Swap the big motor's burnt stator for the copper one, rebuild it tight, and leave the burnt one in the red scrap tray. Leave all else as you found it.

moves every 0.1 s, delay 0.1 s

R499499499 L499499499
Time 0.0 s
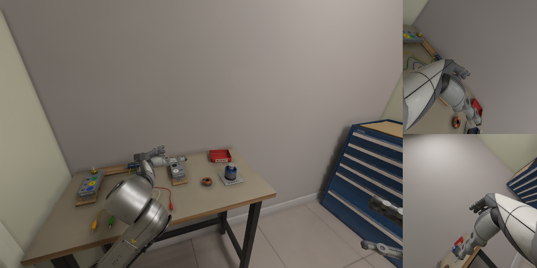C525 R601586318430501572569472567104t509490633i525612635m507613635r489613631e639591183 L473575375567508573574485434104t509510633i525388635m507387635r489387631e417639295 E507524

B502500506
B507500520
B511500533
B512500536
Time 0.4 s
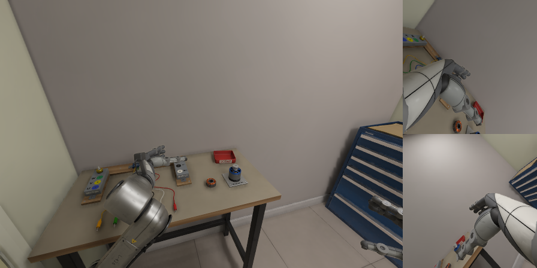C525 R601586318430501572569472567104t509490633i525612635m507613635r489613631e639591184 L473574376567508573574485434104t509510633i525388635m507387635r489387631e417639296 E507524

B509500526
hold
B500501502
B500501501
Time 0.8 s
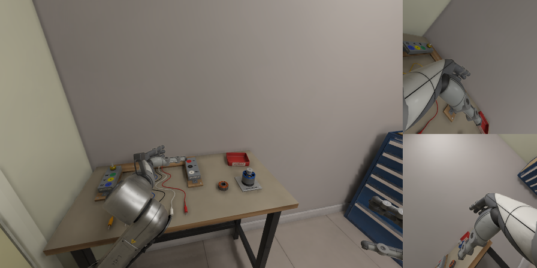C525 R601586317430501572569472567104t509490633i525612635m507613635r489613631e639590182 L473575375567509573574485434104t509510633i525388635m507387635r489387631e417639294 E507524

B501500504
B502500506
B502500507
B503500508
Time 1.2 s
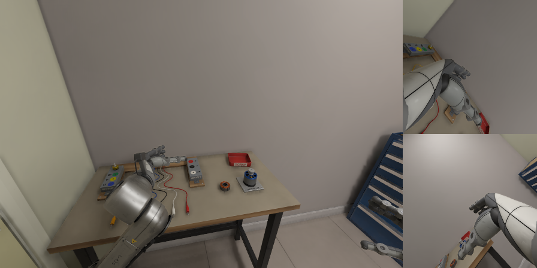C525 R601587318430501572569472567104t509490633i525612635m507613635r489613631e639591182 L473575376567509573574485434104t509510633i525388635m507387635r489387631e417639295 E507524

B503500510
B504500511
B504500512
B504500513
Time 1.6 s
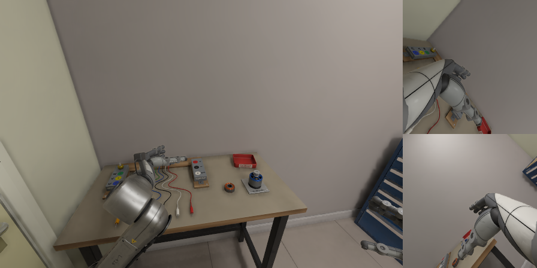C525 R601586318430501572569472567104t509490633i525612635m507613635r489613631e639591183 L473574375567509573574485434104t509510633i525388635m507387635r489387631e417639295 E507524

B505500515
B505500515
B505500516
B505500516
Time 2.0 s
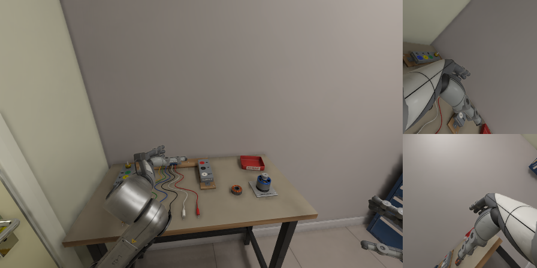C525 R601586318430501572569472567104t509490633i525612635m507613635r489613631e639591182 L473575375567509573574485434104t509510633i525388635m507387635r489387631e417639295 E507524

B506500517
B506500517
B506500518
B506500518
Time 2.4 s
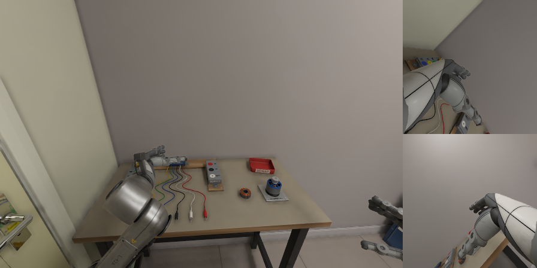C525 R601586318430501572569472567104t509490633i525612635m507613635r489613631e639591182 L473575375567509573574485434104t509510633i525388635m507387635r489387631e417639295 E507524

B506500517
B505500517
B505500517
B506500517
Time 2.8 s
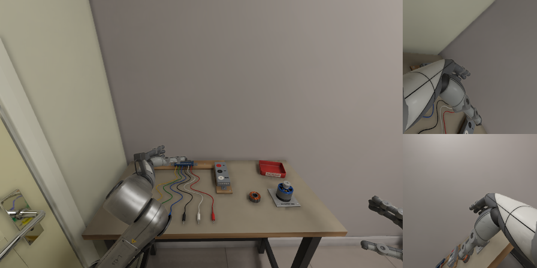C525 R601586318430501572569472567104t509490633i525612635m507613635r489613631e639591183 L473575375567509573574485434104t509510633i525388635m507387635r489387631e417639295 E507524

B506500516
B505500515
B504500514
B504500513
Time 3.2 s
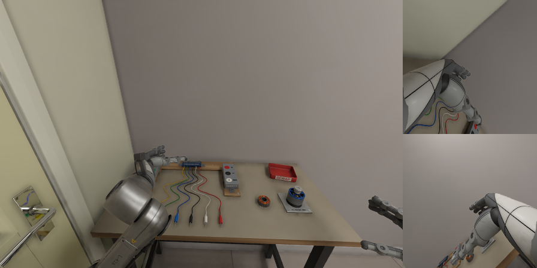C525 R601586318430501572569472567104t509490633i525612635m507613635r489613631e639591182 L473575375567509573574485434104t509510633i525388635m507387635r489387631e417639295 E507524

B504500512
B504500511
B503500510
B503500509
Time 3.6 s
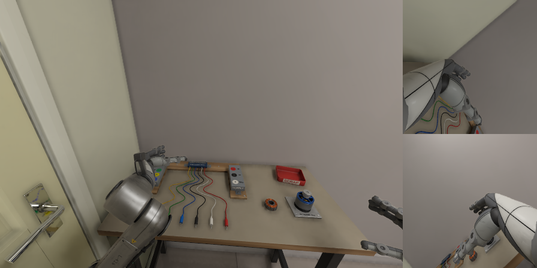C525 R601586318430501572569472567104t509490633i525612635m507613635r489613631e639591182 L473575375567509573574485434104t509510633i525388635m507387635r489387631e417639295 E507524

B503500507
B502500505
B501500504
B501500503
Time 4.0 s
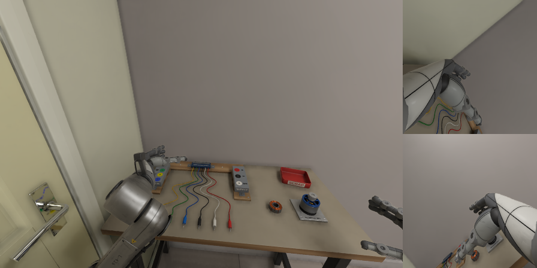C525 R601586318430501572569472567104t509490633i525612635m507613635r489613631e639591182 L473575375567509573574485434104t509510633i525388635m507387635r489387631e417639295 E507524

hold
hold
hold
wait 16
E494503
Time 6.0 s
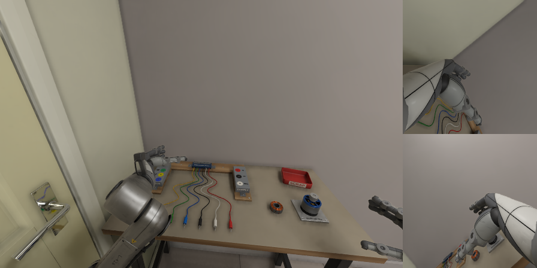C525 R601586318430501572569472567104t509490633i525612635m507613635r489613631e639591183 L473575375567509573574485434104t509510633i525388635m507387635r489387631e417639295 E507524

E473513
E442529
E412544
E396552
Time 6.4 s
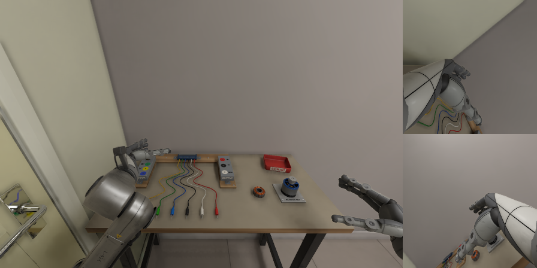C529 R587585332421501561558472576104t509490633i525612635m507613635r489613631e645589204 L452573370556509582583485446104t509510633i525388635m507387635r489387631e409637282 E498529

E399550
E423538
hold
hold
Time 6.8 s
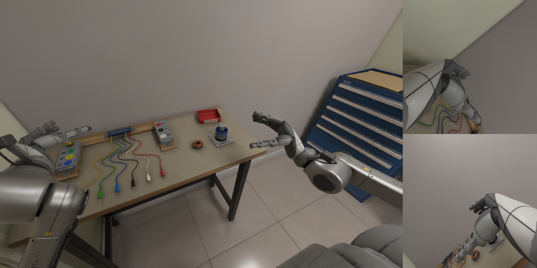C541 R540581359403501525523472593104t509490633i525612635m507613635r489613631e643586265 L401569342519509598597485482104t509510633i525388635m507387635r489387631e396634244 E475540

hold
hold
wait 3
Rm500499500
Ri498500500m499487501r500493501
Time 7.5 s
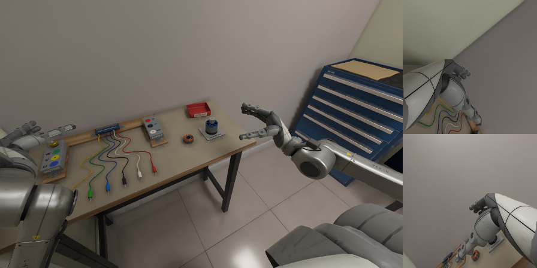C542 R535581361402501521520472594104t509490633i525612635m507613635r489613631e642585271 L397569338515509598598485486104t509510633i525388635m507387635r489387631e395633240 E473541

Ri495500500m498454486r499465497
Ri493500499m499443464r500435471
Ri494500499m501454452r501443448
Rm501480464r503471447
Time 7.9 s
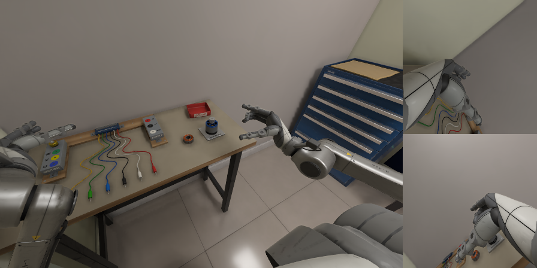C542 R535581361402501521520472594083t509490633i520612635m505567620r487573626e642585271 L397569338515509598598485486104t509510633i525388635m507387635r489387631e395633240 E473541

Rr501494473
Rm501498493r500499492
Rm501500495r500500496
hold
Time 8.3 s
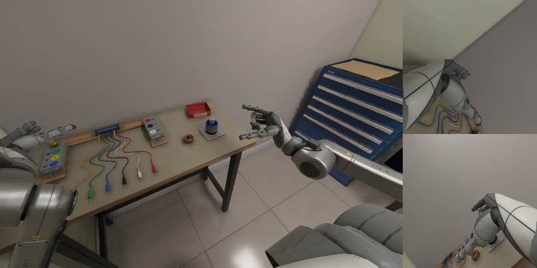C542 R535581361402501521520472594073t509490633i517612634m506547583r489543575e642585271 L397569338515509598598485486104t509510633i525388635m507387635r489387631e395633240 E473541

hold
R498499501498502498500t501505501i500491502
R496499504496504497500t501509501i499488502
R493498506493506495500t502511500i500486501e464575488
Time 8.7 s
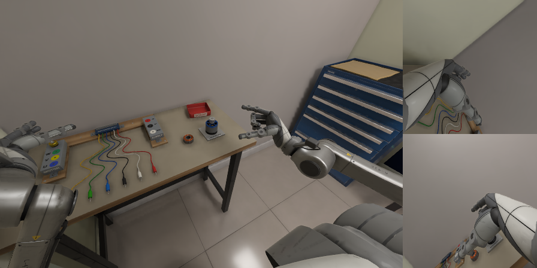C542 R535581362403503523521474594068t509493634i517607635m507547580r489543572e641588270 L397569338515509598598485486104t509510633i525388635m507387635r489387631e395633240 E473541

R491498508490508492500t502510500i500489498
R490499510488510491500t502509499i500490495
R490500512487511490500t502510496i500491492
R491500512487511490500t503510492i500491490
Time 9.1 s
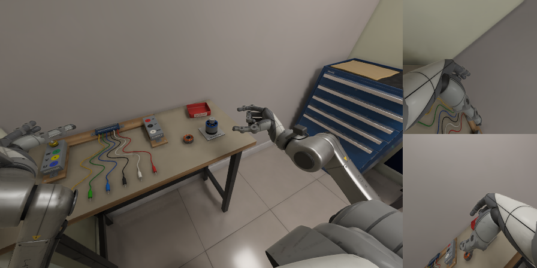C542 R531582367407517533531485594046t511506633i516591632m507547580r489543572e622620270 L397569338515509598598485486104t509510633i525388635m507387635r489387631e395633240 E473541

R492500512487511490500t502510490i500491493
R491499512487510490500t502509492i500496496
R489499512487510490500t501503496i500497499e495479561
R489499512488511489500t500501499e494472563
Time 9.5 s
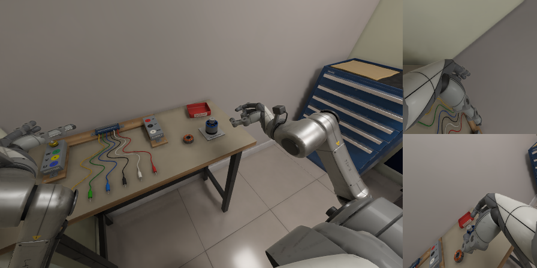C542 R527582373417537541544498590029t514519623i517581623m507547580r489543572e614623290 L397569338515509599598485487104t509510633i525388635m507387635r489387631e395633240 E473541

R490499512488511489500
R490499512487510490500t500502500e485467560
R489499512487510490500t501503499e489456558
R489499513487510490500t500503500i501496499m500500499r500500499e491447554
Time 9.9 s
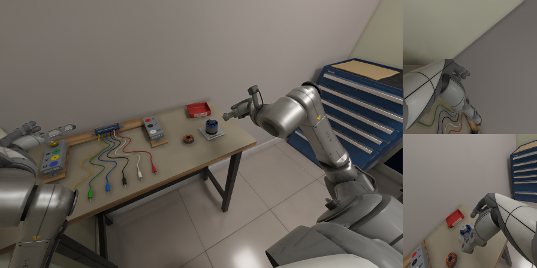C542 R523583379430556545558507581028t515520622i517580623m507547580r489543572e609611315 L397569338515509599598485487104t509510633i525388635m507387635r489387631e395633240 E473541

R490499513487510490500t500499500i500500501m499500500e488446549
R490499512487510490500t500501500i500499500e482450544
R490499513487510490500i499502501e479456538
R489499513488510491500t500501500i500501500e478451533
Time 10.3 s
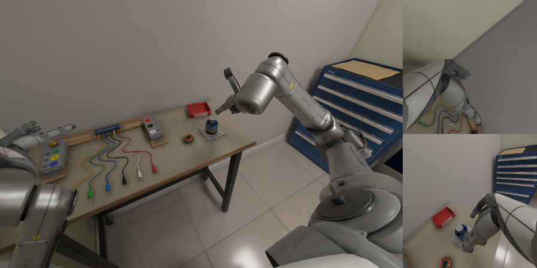C542 R519584385447573543571512569026t515521622i517578623m506547580r489543571e604588337 L397569338515509599598485487104t509510633i525388635m507387635r489387631e395633240 E473541

R488501512488510491500m501500500r500500501e482442529
R490503511487510491500e482440524
R491504511487510491500e477446521
R491506511487509491500e473455518 Le499501502
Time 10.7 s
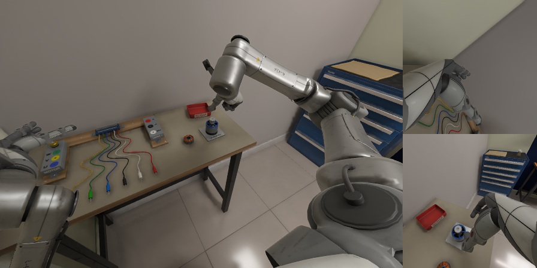C542 R516587391464586535583513554026t515522622i517580624m507547580r489543572e595565349 L397569338515509599598485487104t509510633i525388635m507387635r489387631e396633239 E473541

R492508511487509491500e470463515
R492509510488510491500e469466513
R492511510488510491500e466472512
R491509510487510491500e464478511
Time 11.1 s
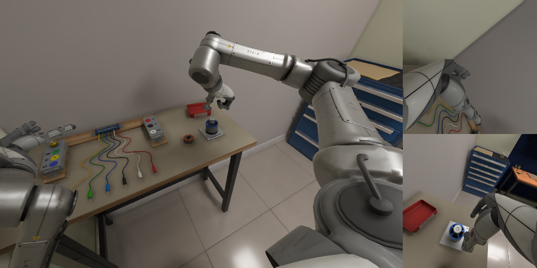C542 R513591396481596522592510538026t515522622i517580624m507547580r489543572e583547356 L397569338515509599598485487104t509510633i525388635m507387635r489387631e396633240 E473541

R492510510488509491500e462482510
R493509509490508492500e464486508
R494507507492507494500e468489506
R496505504494505496500e476493504
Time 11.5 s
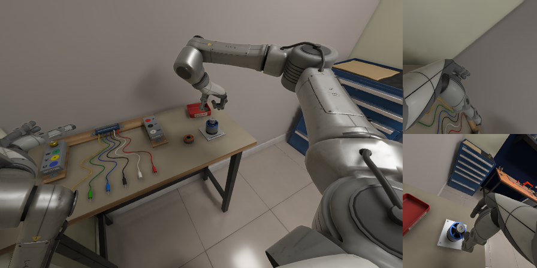C542 R511595399494600508597504525026t515522622i517580624m507547580r489543572e568538360 L397569337515509599598485487104t509510633i525388635m507387635r489387631e396633239 E473541

R498502502496503497500e484495502
R499501501498502498500
R499500500499501499500e492498501
R500500500e496497500
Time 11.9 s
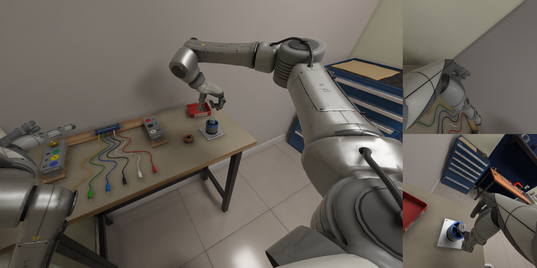C542 R509597401500600500598500519026t515522622i517580624m507547580r489543572e561535361 L397569337515509598598485486104t509510633i525388635m507387635r489387631e396633240 E473541

hold
hold
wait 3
R500498498
R500498497
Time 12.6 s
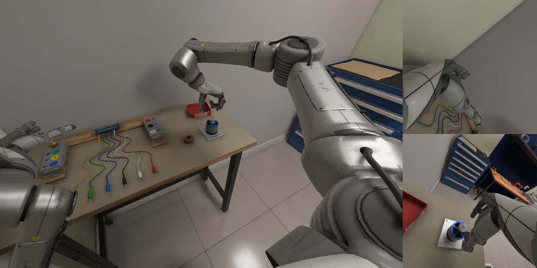C542 R510597401500600500598500519026t515522622i517580624m507547580r489543572e561534360 L397569337515509598598485486104t509510633i525388635m507387635r489387631e396633239 E473541

hold
hold
hold
R502506499e498499500
R503514498e498499500
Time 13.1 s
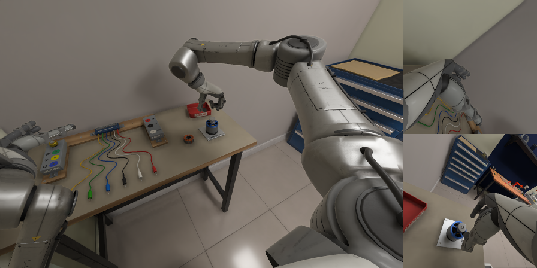C542 R509597401500600500598500519026t515522622i517580624m507547580r489543572e561534360 L397569337515509598598485486104t509510633i525388635m507387635r489387631e396633239 E473541

R504520498e496501501
R504523499t500502500i500498500e495501501
R502519499500500500500t500501500i500499500e494501501
R501512499t500507499i501493498m500500499r500500498e494501501
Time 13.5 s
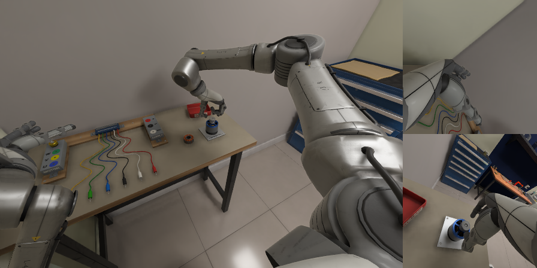C542 R511606400500600500598500519025t515522622i517579624m507547580r489543572e560534360 L397569337515509598598485486104t509510633i525388635m507387635r489387631e396633239 E473541

R500507498t500501500i500499500m499500500r500500499e494500501
R500504498t500503500i500497500e494500501
R500502499t500500501i500501501m500500501r500500501e495501501
Re496502501
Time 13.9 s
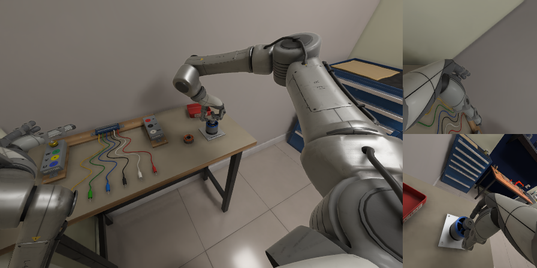C542 R511610400500600500598500519020t516525622i517576623m506547580r489543571e559533361 L397569337515509598598485486104t509510633i525388635m507387635r489387631e396633239 E473541

hold
Rt500502500i500498500
Rt501506499i500495500
hold
Rt501505500i501495500
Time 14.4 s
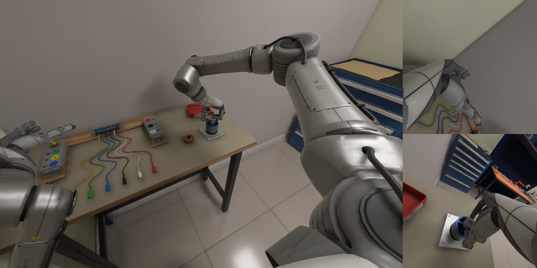C542 R511610400500600500598500519017t516528622i517574624m507547581r489543571e559533361 L397569337515509598598485486104t509510633i525388635m507387635r489387631e396633239 E473541

Rt500502500i500497499m500500499
Rt501510497i502490496m500500497r500500498
R500499499500499500500t501517494i503483492m500500496r500500497
R500499499500492500500t501517494i503483492r500500497
R500498499500483500500t501517495i503483493m500500497r500500497
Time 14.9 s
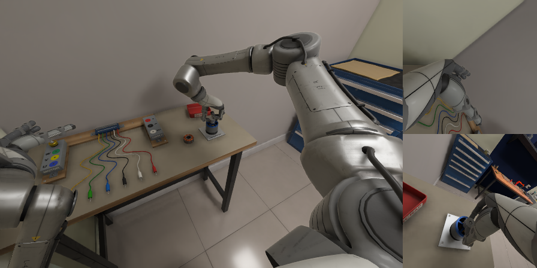C542 R511610400500600500598500519010t517533622i518570623m507547578r489543570e559533361 L397569337515509598598485486104t509510633i525388635m507387635r489387631e396633239 E473541

R501498499500468500500t501516495i503484493m500500497r500500497
R501498499500454500500t501515496i503485494m500500497r500500497
R500498499500447500500t501514495m500500497r500500497
R500498499500447501500t501513496i502486495m500500497r500501497
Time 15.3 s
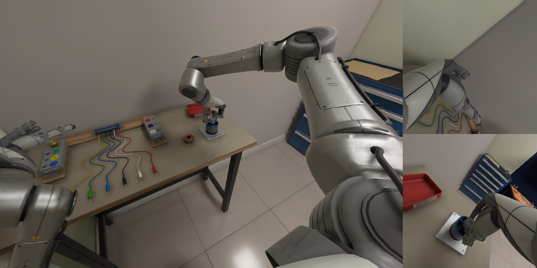C542 R512610400501600500579500561010t517533622i518570623m507547574r489544566e568529358 L397569337515508598598485486104t509510633i525388635m507387635r489387631e396633239 E473541

R500498499500447501500t501512496i502487495m500500497r500501497e543493483
R499498499500447500500t501511496m500500497r500501497
R499499499499446500500t501511497i502488496m500501497r500501498
R499499498499449501500t501511497
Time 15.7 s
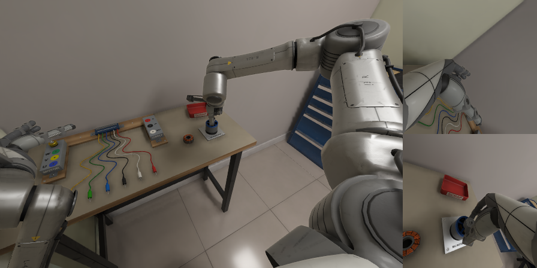C542 R511610401501600500510500600010t517533622i518571623m507547570r489545562e586526351 L397569338515509598598485486104t509510633i525388635m507387635r489387631e395633239 E473541

R499498498500462502500t501510497r500502499
R498499499500476502500t501510497i502488495
R498499498500488501500t501509497i502489496
Rt501509497i502490496
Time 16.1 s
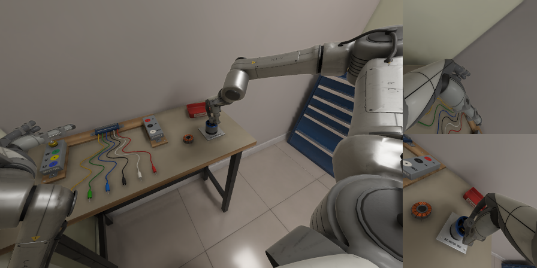C542 R511610401501600500456500590011t517533622i518571624m507548568r489546561e597528345 L397569338515509598598485486104t509510633i525388635m507387635r489387631e395633239 E473541

Rt501509497
Rt501509497
R500499498500500500500t501509497
hold
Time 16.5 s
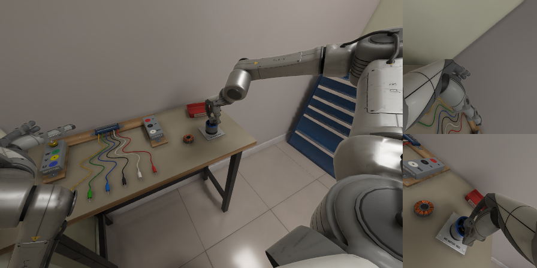C542 R511610401500600501449499586011t517533622i518571624m507548568r489547560e598528345 L397569337515509598598485486104t509510633i525388635m507387635r489387631e395633239 E473541

R499499498
hold
R500499498500500500500
hold
hold
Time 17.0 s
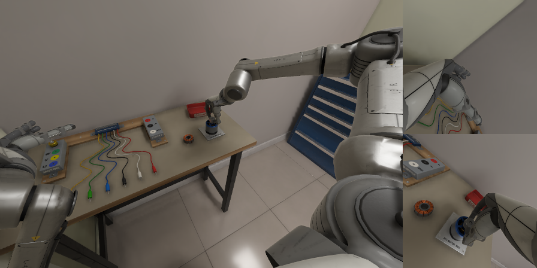C542 R512610401500600501449499586011t517533622i518571624m507548568r489547560e599528344 L397569337515509598598485486104t509510633i525388635m507387635r489387631e395633239 E473541

hold
Rt500509498
R498499498499502500500t500504499i500495498
R498499498499504500500t500499500i500499500
R498499498499509500500i500501500
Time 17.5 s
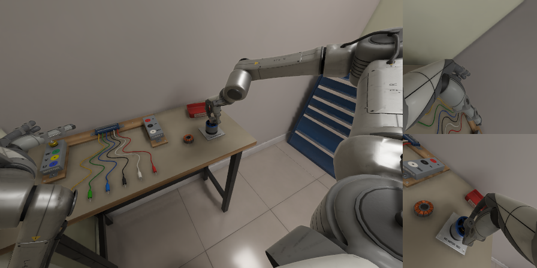C542 R512610401500600501450499586011t517532622i518571624m507548568r489547560e598528345 L397569338515509598598485486104t509510633i525388635m507387635r489387631e395633239 E473541

R498499498499516500500
R499499498499531499500t500499500i500501500
R499499498500546499500i500501500
R499499499501553499500t499495500i500505500m500500501r500499501e458497521
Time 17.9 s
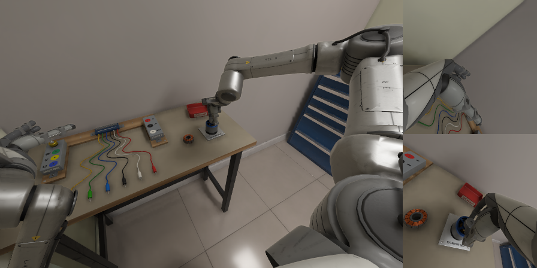C542 R511610401499600499483501599014t516531622i518573624m507548568r489547560e594527347 L397569338515509599598485486104t509510633i525388635m507387635r489387631e395633240 E473541

R499499499501553499500m500499506r500498505
R500498499501553498500i499503500r500499506
R500499499500554498500t500498500i499500500m500500507r500499506
R499499499500554498500m500500506r500499505
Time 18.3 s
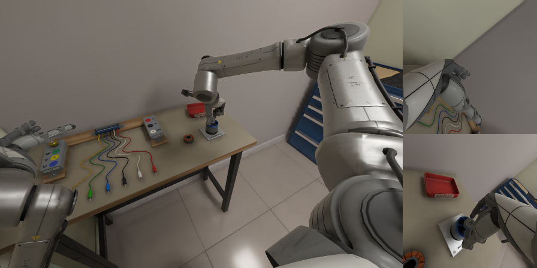C542 R511610401499600500558501581020t516526622i517577624m507547574r489545565e577528355 L397569338515509599598485487104t509510633i525388635m507387635r489387631e396633240 E473541

R499499498500553498500m500500505r500498505
R499499498500553499500e459509509
R500500498500553499500e458498505
R500499498500553499500m500500501e461496503
